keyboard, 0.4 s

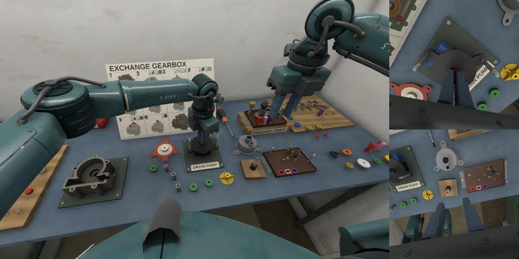R 232 256 325, 0 100 -1, 99 0 16, 31. L 27 417 370, 1 100 0, 55 -1 -84, 5. Base. Head -9 45. Camera 1354, 0 70 71, 100 0 0

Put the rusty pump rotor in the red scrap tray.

L> a1 r36 x5
